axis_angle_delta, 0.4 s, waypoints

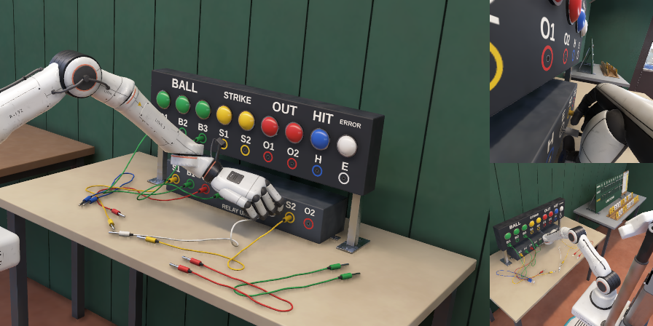R 834 -343 44, 51 -25 -82, -4 -96 27, 12, tips 25 43 155, 25 91 157, 9 62 100, -14 58 89, -31 56 80. Base. Camera -639 -1307 755, 77 56 -30, 60 -80 7

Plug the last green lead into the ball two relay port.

position: -4.2 0.6 3.0; gripper: 1.1; thumb: 0.0 0.0 0.0; index: 0.0 -0.1 0.0; middle: 0.0 0.0 0.5; ring: 0.0 -0.1 0.4; little: 0.0 0.0 0.4
base: 0.0 0.0 0.0
